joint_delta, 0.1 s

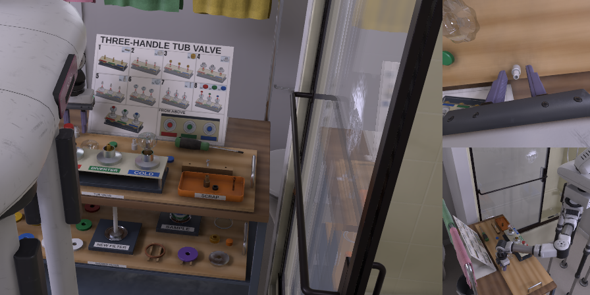R joints -36 91 97 88 89 83 131, 797 -78 880, 0 0 -100, 6 100 0, 36. Torso joints 670. Base. Camera -644 -339 1700, 85 -10 -52, -8 -99 7

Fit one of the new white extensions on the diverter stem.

R501494506499506493500500 B500500500
